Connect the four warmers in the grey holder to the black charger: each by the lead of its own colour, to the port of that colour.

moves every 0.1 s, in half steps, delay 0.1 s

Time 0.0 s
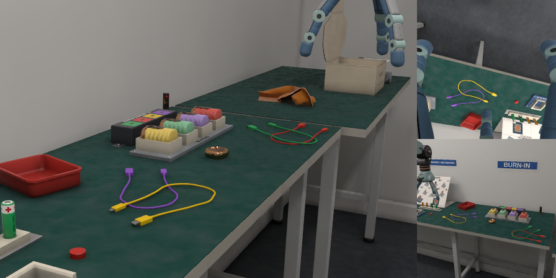C514 R559522472499600500438499421142t500418647i571541647m429541647e638436443

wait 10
R500504500
R500512500e500512500
R500524500e500524500
R501534498e500536500
R500540500e499540502
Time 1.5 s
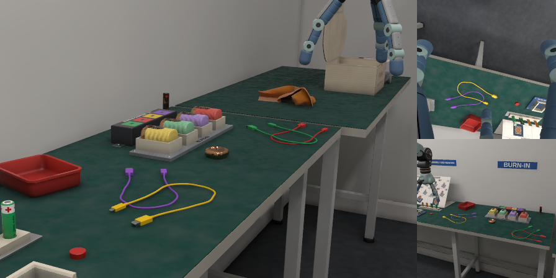C514 R559527472499600500438499421142t500418647i571541647m429541647e638441443

R500550500e496542502
R499552502e496540502
R499548502e498540503
R500542500e499540502
R500538500e500540503
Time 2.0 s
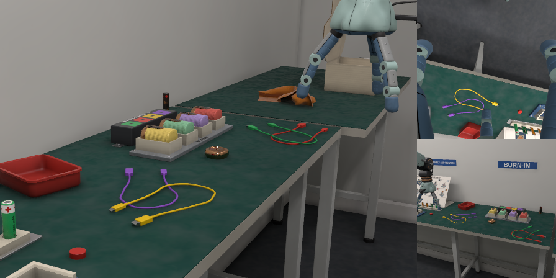C514 R559540473499600500438499421142t500418647i571541647m429541647e637452444

R500540500e500540503
R500540500e500542503
R500540500e499542504
R500542500e499542504
R499540502e499544504
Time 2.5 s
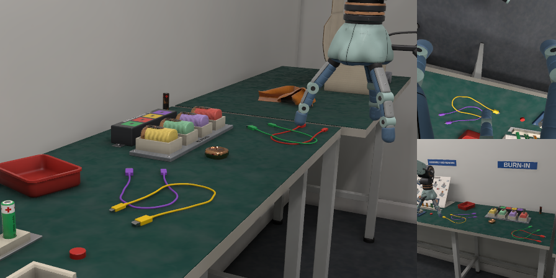C514 R559551473499600500438499421142t500418647i571541647m429541647e637463445

R499540502e501544506
R500540500e501544506
R500536500e502544504
R500538500e502544504
R500538500e504542505
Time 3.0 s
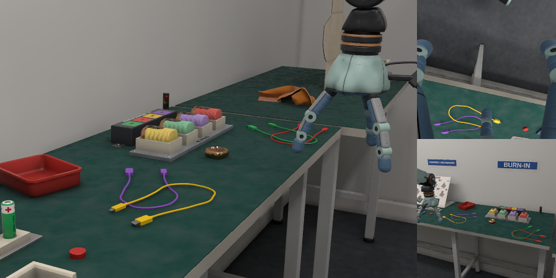C514 R559562473499600500438499421142t500418647i571541647m429541647e638475446

R501538498e504542505
R501532498e505542503
R501524498e505536503
R501512498e504520501
hold
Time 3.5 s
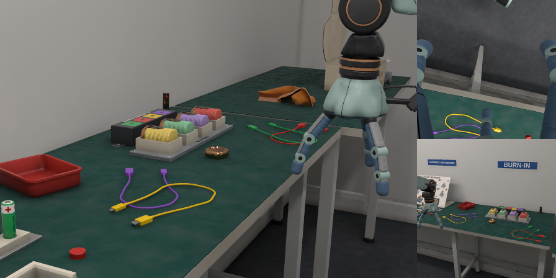C514 R559569472499600500438499421142t500418647i571541647m429541647e639484447

R500502500
hold
hold
hold
B503500502
B513500507
